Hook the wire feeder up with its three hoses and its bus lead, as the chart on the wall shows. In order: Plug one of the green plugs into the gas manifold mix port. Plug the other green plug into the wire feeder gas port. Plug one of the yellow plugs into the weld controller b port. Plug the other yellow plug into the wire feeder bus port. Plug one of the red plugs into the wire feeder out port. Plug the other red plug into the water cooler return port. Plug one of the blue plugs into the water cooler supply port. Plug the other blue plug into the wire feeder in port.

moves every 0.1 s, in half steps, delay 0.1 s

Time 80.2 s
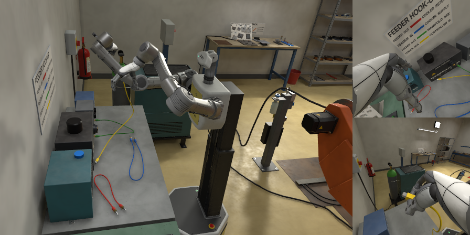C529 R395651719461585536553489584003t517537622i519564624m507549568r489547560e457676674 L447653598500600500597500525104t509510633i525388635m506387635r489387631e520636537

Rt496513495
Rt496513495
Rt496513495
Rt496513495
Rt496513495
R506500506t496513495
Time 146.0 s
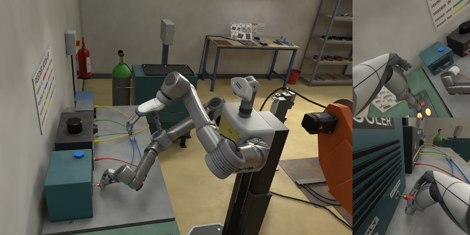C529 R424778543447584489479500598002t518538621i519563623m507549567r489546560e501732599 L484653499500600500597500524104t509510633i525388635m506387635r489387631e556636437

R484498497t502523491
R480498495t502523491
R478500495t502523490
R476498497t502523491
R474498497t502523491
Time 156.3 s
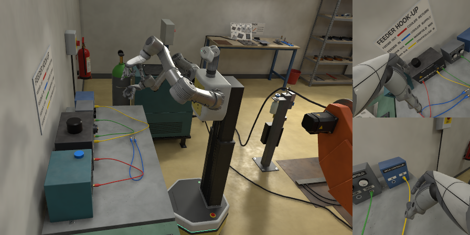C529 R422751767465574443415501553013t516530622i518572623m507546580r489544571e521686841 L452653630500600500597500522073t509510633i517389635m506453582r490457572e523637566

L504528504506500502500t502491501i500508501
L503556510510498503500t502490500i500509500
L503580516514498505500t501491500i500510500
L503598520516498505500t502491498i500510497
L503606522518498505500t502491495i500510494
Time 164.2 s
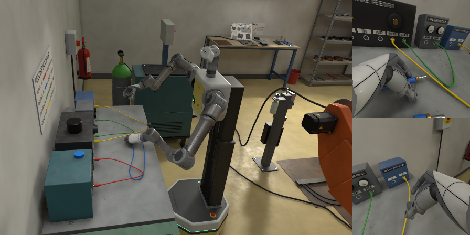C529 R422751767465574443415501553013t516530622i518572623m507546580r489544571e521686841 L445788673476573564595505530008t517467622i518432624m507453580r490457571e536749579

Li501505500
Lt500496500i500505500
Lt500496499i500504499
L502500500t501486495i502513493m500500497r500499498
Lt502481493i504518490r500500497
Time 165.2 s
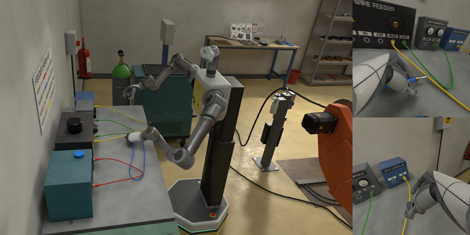C529 R422751767465574443415501553013t516530622i518572623m507546580r489544571e521686841 L445784673476573564595505530002t517463622i519437623m507453575r490456567e535747578

L502464500t501488496m500500497r500499497
Lt501488496m500500497r500499497
Lt501488496m500500497r500499497
Lt501488496m500499497
Lt501488496r499499498
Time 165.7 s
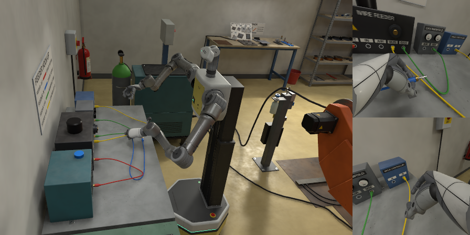C529 R422751767465574443415501553013t516530622i518572623m507546580r489544571e521686841 L445777673476573564595505530002t517463622i519437623m507453569r490455562e533744576

L502496498t501488496m500499499
L504490494t501488496r500498499e492488492
L503478486498496500500t501488496
L503462476498492498500t501488496
L502448466498490498500t501488496
L505432454498486496500t501488496
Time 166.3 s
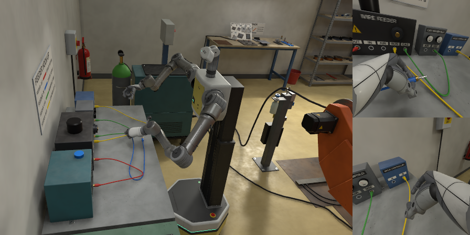C529 R422751767465574443415501553013t516530622i518572623m507546580r489544571e521686841 L445772670474574563594505533003t517463622i519437623m507452568r489453560e532740573

L505418446496484496500t501488496e488446465
L505408440496482494500t501486495i502513493e484434461
L505406438496480494500t501483494i503516492e484430463
L505404438494480494500t502481492i504518490e484430465
L505402438494480494500t502479491i504520489e486428467
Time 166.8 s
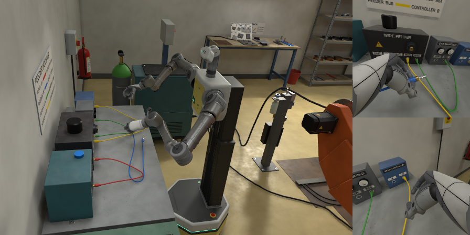C529 R422751767465574443415501553013t516530622i518572623m507546580r489544571e521686841 L446751655468577556588502548002t517463622i519437623m507452568r489453560e529725563

L504402436494480494500t503477490i505522487e488426469
L504402436494480494500t503476489i505523486e488422471
L504402436494480494500t503476489e490420472
L504402436496480494500t503476490e495418474
L504402436496480494500t503476490e499418476
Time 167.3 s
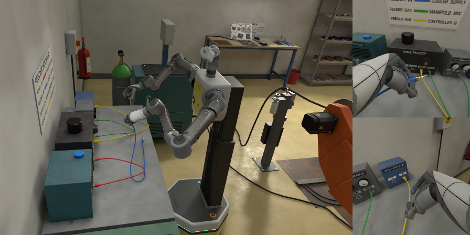C529 R422752767465574443415501553013t516530622i518572623m507546580r489544571e521686841 L446729640463580547579501561002t518463621i519437623m507452568r489453560e528710557

L504402436494480494500t502476490e501416478
L504400436494480494500t502476490
L502400436494480494500t502476490
L502402436496480494500t502476490
L504404436496480494500t502476490
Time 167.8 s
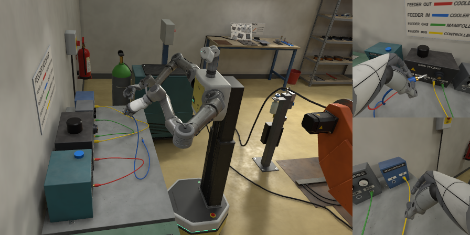C529 R422751767465574443415501553013t516530622i518572623m507546580r489544571e521686841 L447703622459584536566500575002t518463621i519437623m507452568r489453560e530686551

L504412436494480496500t502476490
L502426432494478496500t502476490e512442495
L502452430496478494500t502476490
L500478424496476494500t502476490
L500508420496476496500t502478491i504521488
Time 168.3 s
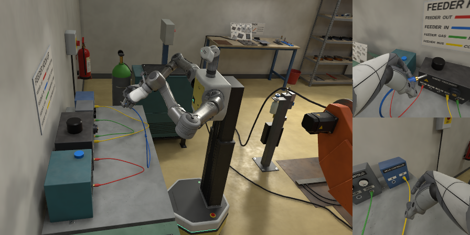C529 R422751767465574443415501553013t516530622i518572623m507546580r489544571e521686841 L447686607457586527553500585002t518463622i519437623m507452568r489453560e533675549

L497534416498476498500t502482493i504517490m500499499
L497556414498474498500t501483494i503517491
L497568416498474498500t501489497i503511495
L500576420498476498500t501487496i503513494e529524488
L500578422498476498500t502484494i502516492e525526489
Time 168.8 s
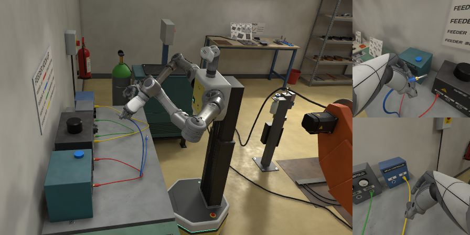C529 R422751767465574443415501553013t516530622i518572623m507546580r489544571e521686841 L445695585455588515533501594003t517463622i520437624m507451567r489453560e541678545

L502582426498478498500t502481493i502518490
L502586428500478500500t502479491i501520488
L502586430500480500500t503477489i503522486
L502590430500480500500t503476489i505523486
L502590432500480500500t503476489e512536499
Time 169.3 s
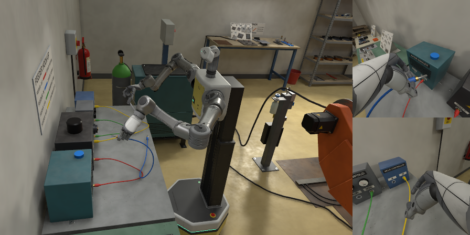C529 R422751767465574443415501553013t516530622i518572623m507546580r489544571e521686841 L445717566454589506515500599002t518463622i519437623m507451567r489453560e548686543

L502588432500480502500t503476490e508536502
L502588432498480502500t503476490e504540504
L502590432500480502500t503476490e500544506
L500588434500480500500t503476490e500540506
L502588432500480500500t503476490
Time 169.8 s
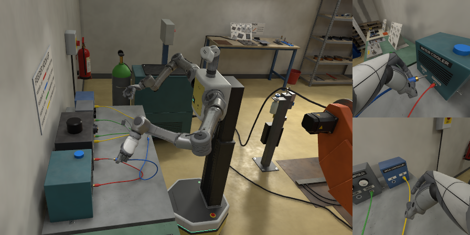C529 R422751767465574443415501553013t516530622i518572623m507546580r489544571e521686841 L445740548454589499497500600002t518463622i519437623m507451567r489453560e551696543

L502588434498480500500t503476490
L500588434500480502500t503476490
L497584440500482502500t503476490
L491578444498484502500t503476490e475540519
L486570457498488500500t503476490
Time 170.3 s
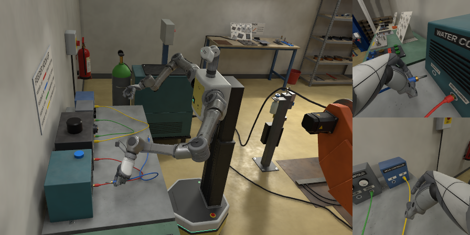C529 R422751767465574443415501553013t516530622i518572623m507546580r489544571e521686841 L444765529455589491479500598002t518463622i519437623m507451567r489453560e548709547

L480558467500492502500t503476490
L481544479500494502500t503476490
L481528487t503476490
L486514495t503476490
L490506499t503476490
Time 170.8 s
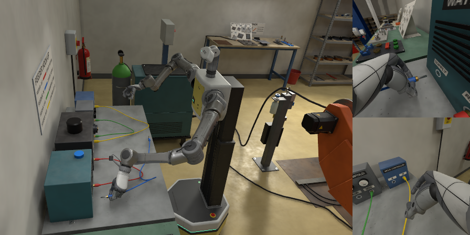C529 R422751767465574443415501553013t516530622i518572623m507546580r489544571e521686841 L440777522456589488473500596002t518463622i519437623m507451567r489453560e543714551

L496500500t502478491i504521488
Lt501484494i503516491
Lt501489497i502511495r499500499
Lt501489497
Lt501489496
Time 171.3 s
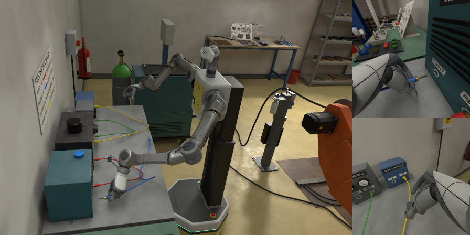C529 R422751767465574443415501553013t516530622i518572623m507546580r489544571e521686841 L439778521455589488473500596003t517463622i519437623m507451567r489453560e541715552

Lt501489496r500500501
hold
L500498502
hold
hold
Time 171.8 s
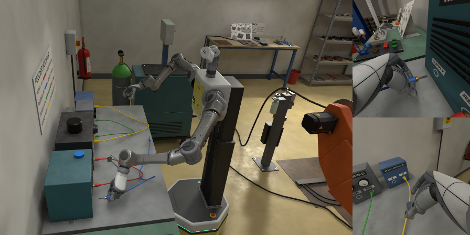C529 R422751767465574443415501553013t516530622i518572623m507546580r489544571e521686841 L438778522455589488473500596003t517463622i519437624m507451567r489453560e541716552

hold
hold
L494496496498500502500
L486496495498498504500
L480496495498498504500
L482496495498498504500
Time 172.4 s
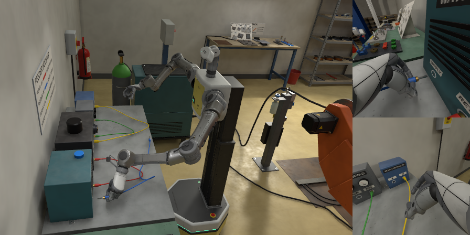C529 R422751767465574443415501553013t516530622i518572623m507546580r489544571e521686841 L436778521454588487473500596003t517463622i519437624m507451567r489453560e540716553

L486496495
L490498497500500502500
L490498497
L488498497
L488498497
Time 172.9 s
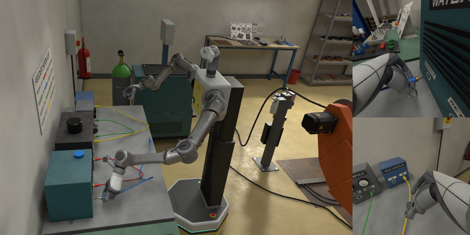C529 R422751767465574443415501553013t516530622i518572623m507546580r489544571e521686841 L432778520453587486472500596003t517463622i519437624m507451567r489453560e536717555

L490498499
L496498498
hold
hold
hold
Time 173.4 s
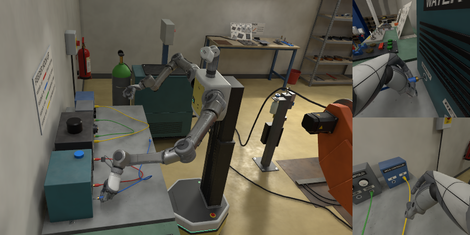C529 R422751767465574443415501553013t516530622i518572623m507546580r489544571e521686841 L430778519453587486472500596003t517463622i519437624m507451567r489453560e534717556

L502498500
hold
hold
hold
hold
L498498498e490494505
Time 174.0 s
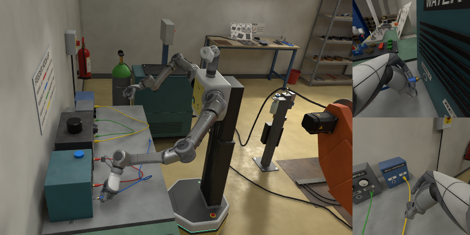C529 R422751767465574443415501553013t516530622i518572623m507546580r489544571e521686841 L430778519453587486472500596003t517463622i519437624m507451567r489453560e534717556

L494498498
L490496499
L490498499t502491497i501509496
Lt500497499i500503499
Lt500501500i500499500
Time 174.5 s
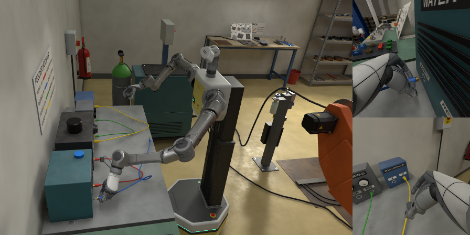C529 R422751767465574443415501553013t516530622i518572623m507546580r489544571e521686841 L428778519453587486472500596003t517463622i519437624m507451567r489453560e532717557

hold
L498498500
Lt500501500i500499500
Lt500503500i500497500
hold
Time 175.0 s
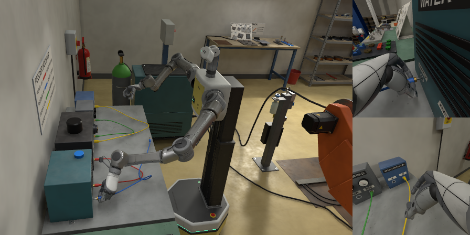C529 R422751767465574443415501553013t516530622i518572623m507546580r489544571e521686841 L427778519453587486472500596006t517465622i519435624m507451567r489453560e531717557

Li500497500m500500501r500501501
Lt500499500m500501506r500502505
Lt500499500i499499500r501503507
Lm500502508r501503507
Lt501498500i500503500m500501508r500501507
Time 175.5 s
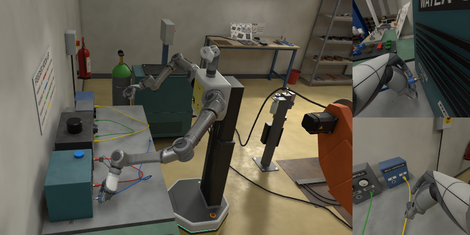C529 R422751767465574443415501553013t516530622i518572623m507546580r489544571e521686841 L427778519453587486472500596009t517467622i518431624m507452573r489456566e531717557

Lt501495500i501506500
Lt501495500
Lt501495500i500506500
Lt500495498i500505497
Lt501486494i502514492m500500498r500500497
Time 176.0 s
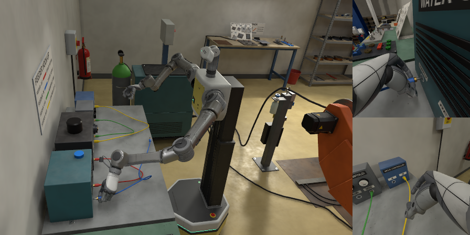C529 R422751767465574443415501553013t516530622i518572623m507546580r489544571e521686841 L427778519453587486472500596003t517464623i518436625m507453580r489456572e531717557

Lt503477489i505522486m500500496
Lt503475489i505523486r500500497
Lt502476489m500500497r500500497
Lt502477490m500500497r500500497
Lt502477490m500500497r500500497
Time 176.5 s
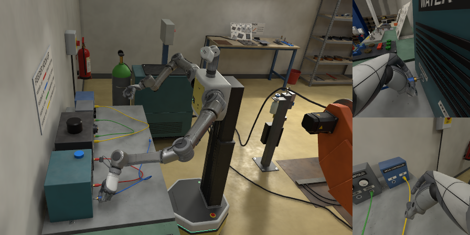C529 R422751767465574443415501553013t516530622i518572623m507546580r489544571e521686841 L427778519453587486472500596001t518462621i519437623m507453576r489456568e531717557

Lt502477490m500500497r500499497
Lt502477490m500500497r500499497
L502498500t502477490m500500497r500499497
L494498498t502477490i505523486m500500497r500499497
L486498497t502477490m500499497
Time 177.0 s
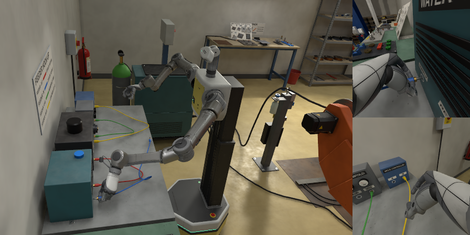C529 R422751767465574443415501553013t516530622i518572623m507546580r489544571e521686841 L427778519453587486472500596001t518462621i519437623m507453570r489455562e531717558

L480498495t502477491r500499498
L478498495t502477491r500499499
L478496495t502477491
L478496495t502477490
L480498495t502477490
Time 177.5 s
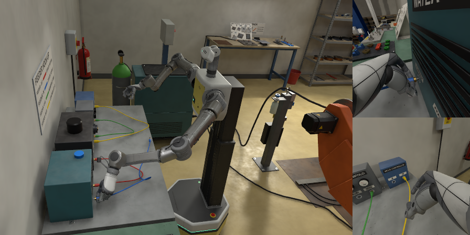C529 R423751767465574443415501553013t516530622i518572623m507546580r489544571e521686841 L424778518453587486472500596001t518462621i519437623m507452568r489454560e527717560

L484498497t502477490
L488496499t502477491
Lt502477491
Lt503477491
Lt503476491
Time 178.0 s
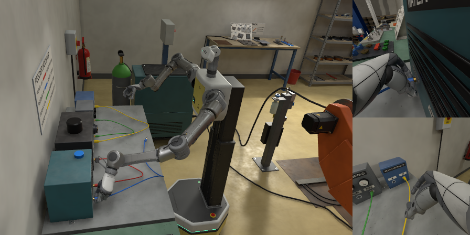C529 R423751767465574443415501553013t516530622i518572623m507546580r489544571e521686841 L423778517453587486472500596001t518462621i519437623m507452568r489454560e525718562

Lt503476491
Lt503477491
Lt503477490
Lt503477490
Lt503477491
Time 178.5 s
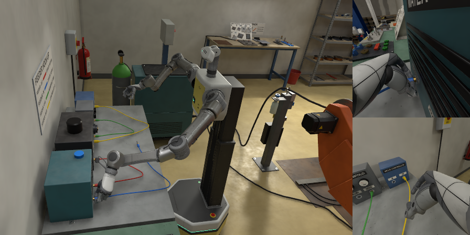C529 R423751767465574443415501553013t516530622i518572623m507546580r489544571e521686841 L423778517453587486472500596001t518462621i519437623m507452568r489454560e525718562

L490496499t502477491
L494496498t502477491
L500496500500500500500t503477491
L502496500t503477490
L504498500t502482493i504518490
Lt500494498i501506497
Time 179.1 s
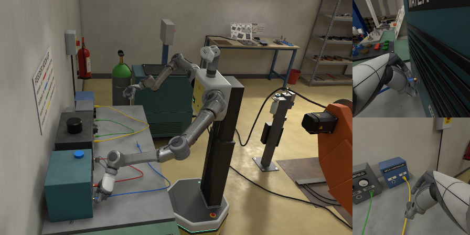C529 R422751767465574443415501553013t516530622i518572623m507546580r489544571e521686841 L423778517453587486472501596001t518462621i519437623m507452568r489454560e526718561

Lt500501500i500501500
Li500499500
hold
Lt500500499
Lt500502500i500498500
Lt500503500i500497500
Li500497499
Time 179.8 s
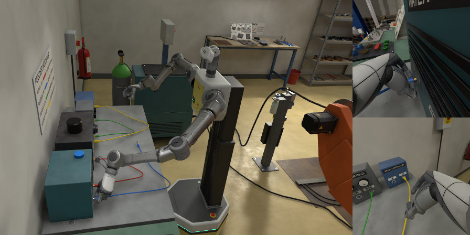C529 R422751767465574443415501553013t516530622i518572623m507546580r489544571e521686841 L423778517453587486472500596007t517466621i519433624m507452568r489454560e527717561

Lm500500501r500501501
L504496502t500502500i500497500m500501506r500502505
L506488502t499503501i499496501m500502508r500501506
L512478503m500502508r500500507
L524462507m499500506r500501506
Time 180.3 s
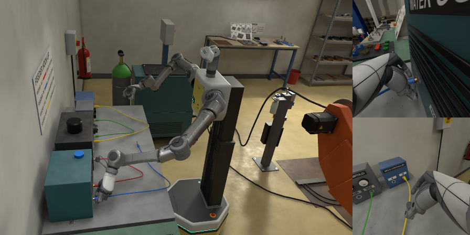C529 R422751767465574443415501553013t516530622i518572623m507546580r489544571e521686841 L424776518453587486472501596012t516470622i518429624m507454576r489455566e528717559

L539452516500502500500t500501500m499499504e540472464
L548450537500510502500r500501503e556470457
L549456559500518504500e564474458
L545472584500528504500m500500501e566480464
L540486600498536504500
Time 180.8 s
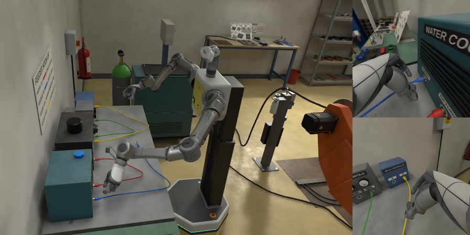C529 R422751767465574443415501553013t516530622i518572623m507546580r489544571e521686841 L434766529449586490483501599014t516470622i518428624m506453579r489456571e543710549

L536496608498540504500
L534498608500540506500
L532500610502540506500e539498488
L534500610502540506500e534498490
L534500610502540506500e530500492
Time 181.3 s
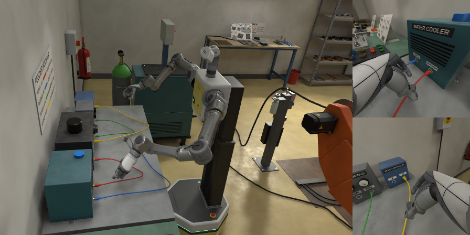C529 R422751767465574443415501553013t516530622i518572623m507546580r489544571e521686841 L442765558445583507517503599014t516470622i518428624m506453580r489456571e555710545

L534500610502540506500e528504494
L532500612502542506500e524508497
L532500610502542508500e518510499
L534502610504540506500e514512501
L534500610504540506500e510514503
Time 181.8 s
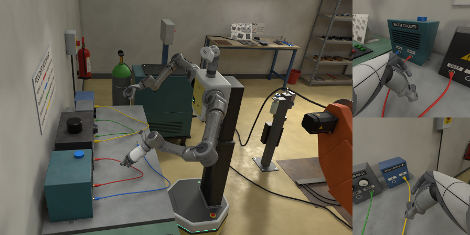C529 R422751767465574443415501553013t516530622i518572623m507546580r489544571e521686841 L449765584446580524546504589014t516470622i518428624m506453580r489456571e560711544

L532500610504540506500e506516504
L532502610504540506500e502518504
L530500611504542506500e496520508
L532502610506542506500e495522510
L532506610506540506500e491528513
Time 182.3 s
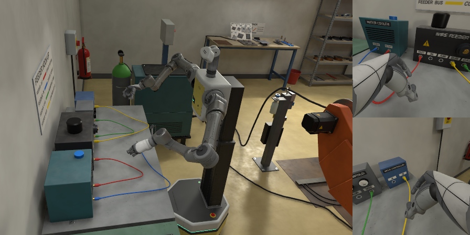C529 R422751767465574443415501553013t516530622i518572623m507546580r489544571e521686841 L457765612454577544573505568014t516470622i518428624m506453580r489456571e561715546

L532514608506540504500e485532517
L528522605506538504500e483538519
L525528595506534504500e483538521
L522528571504526504500
L517520547504518502500
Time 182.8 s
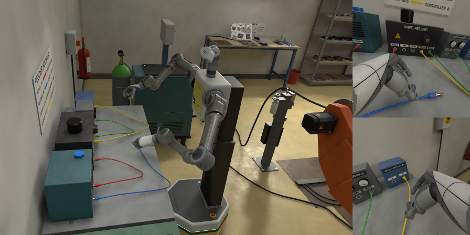C529 R422751767465574443415501553013t516530622i518572623m507546580r489544571e521686841 L465770640468574560591506541014t516470622i518428624m506453580r489456571e557725551

L509510524502510500500
hold
hold
hold
L495514516502502500500
L488530535502504502500
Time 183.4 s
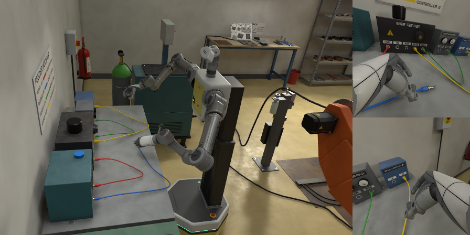C529 R422751767465574443415501553013t516530622i518572623m507546580r489544571e521686841 L466772643471573562593505537014t516470622i518428624m506453580r489456571e556727552

L481546551500506502500e466548540
L477552557500506500500e462550546
L481550551e470548544
L488546537e484542537
L497534520e493528524
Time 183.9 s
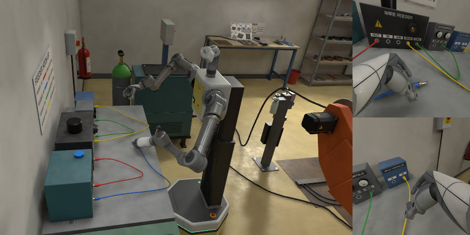C529 R422752767465574443415501553013t516530622i518572623m507546580r489544571e521686841 L461783655474573563594505533014t516470622i518428624m506453580r489456571e550738561

L500522508
L502510500
hold
Lt500499501i500502500
Lt501496501i501505500
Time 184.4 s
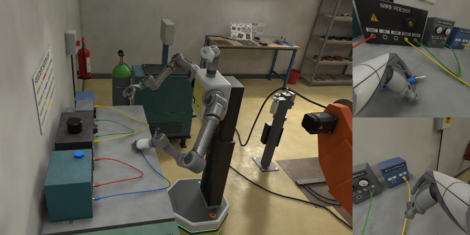C529 R422751767465574443415501553013t516530622i518572623m507546580r489544571e521686841 L460788658474573563594505533013t516470622i518428624m506453580r489456571e549742565

Li501505500
Lt501495500i501506500
Lt501495500i500505500
Lt501495500i500506500
Lt501495500i500503500
